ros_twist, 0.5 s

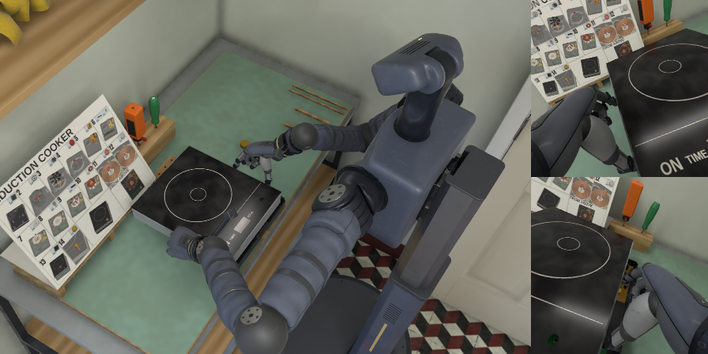R 411 70 946, 1 32 -95, 100 5 3, 66, tips 11 -10 122, 15 98 126, 6 43 74, -10 40 66, -22 39 60. L 385 349 949, 6 -30 -95, -99 -12 -3, 67, tips 11 10 122, 15 -99 126, 6 -44 74, -10 -40 66, -21 -39 59. Base. Camera -142 923 2253, 31 -53 -79, -80 -59 8

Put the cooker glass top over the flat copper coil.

right_twist: {linear: {x: 0.019, y: -0.091, z: -0.023}, angular: {x: 0.02, y: -0.09, z: 0.02}}
right_gripper: {position: 0.050}
right_thumb: {thumb_x: 0.000, thumb_y: 0.000, thumb_z: 0.000}
right_index: {index_x: 0.000, index_y: 0.002, index_z: 0.000}
right_middle: {middle_x: 0.000, middle_y: 0.000, middle_z: 0.000}
right_ring: {ring_x: 0.000, ring_y: 0.000, ring_z: 0.000}
right_little: {little_x: 0.000, little_y: 0.000, little_z: 0.000}
left_twist: {linear: {x: 0.014, y: -0.094, z: -0.019}, angular: {x: 0.02, y: -0.09, z: 0.02}}
left_gripper: {position: 0.051}
left_thumb: {thumb_x: 0.000, thumb_y: 0.000, thumb_z: 0.000}
left_index: {index_x: 0.002, index_y: -0.003, index_z: -0.001}
left_middle: {middle_x: 0.000, middle_y: 0.000, middle_z: 0.000}
left_ring: {ring_x: 0.000, ring_y: 0.000, ring_z: 0.000}
left_little: {little_x: 0.000, little_y: 0.000, little_z: 0.000}
cmd_vel: {linear: {x: 0.000, y: 0.000}, angular: {z: 0.000}}
